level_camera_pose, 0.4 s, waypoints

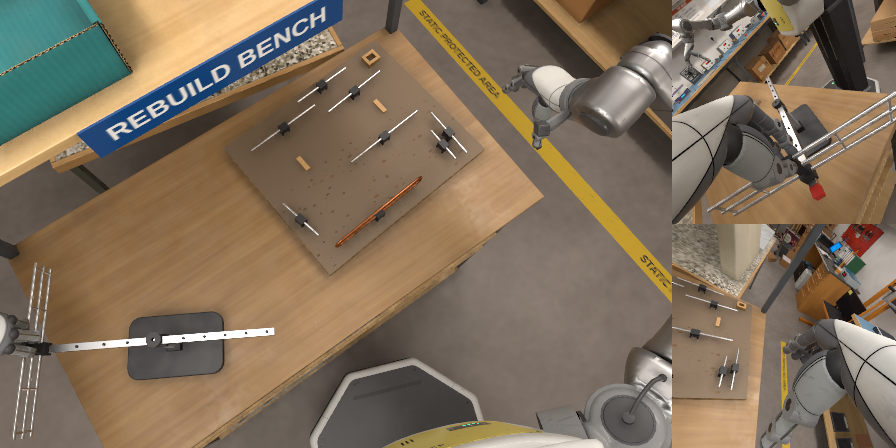R 350 822 474, 0 100 0, -23 0 97, 104, tips 9 -10 133, 25 112 135, 7 113 135, -11 113 131. L -538 890 59, 6 100 1, -100 6 -7, 2, tips 17 -40 134, 27 -59 135, 5 -58 136, -11 -47 60. Base. Camera 1098, 0 95 30, 100 0 0
R588706368500600500477500597104t500500500i500500500m500500500r500500500 L366722265506600501400506493002t500500500i500500500m500500500r500500500 B500500500

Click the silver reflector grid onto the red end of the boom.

L366723265505600501400505493000i500501500
